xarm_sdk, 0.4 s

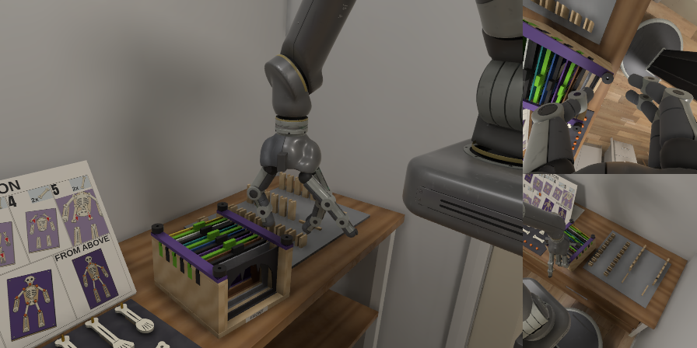R 357 207 193, -2 -1 -100, -86 -51 3, 56, tips 0 -41 176, 30 39 178, 0 39 178, -30 124 157. Base. Camera -159 740 559, 70 -62 -35, -65 -76 4
arm.set_servo_cartesian([356.7, 207.5, 193.2, 178.5, 0.1, -59.4])
arm.set_gripper_position(313)
arm.move_thumb(0.0, -40.7, 176.2)
arm.move_index(30.3, 38.9, 177.8)
arm.move_middle(0.0, 38.7, 178.1)
arm.move_ring(-30.3, 124.4, 157.0)
base.move(0.0, 0.0, 0.0)

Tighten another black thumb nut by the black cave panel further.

arm.set_servo_cartesian([313.5, 200.0, 251.9, 178.9, -0.1, -59.3])
arm.set_gripper_position(337)
arm.move_thumb(0.0, -43.2, 176.1)
arm.move_index(30.3, 40.5, 177.7)
arm.move_middle(0.0, 40.3, 178.0)
arm.move_ring(-30.3, 124.0, 157.8)
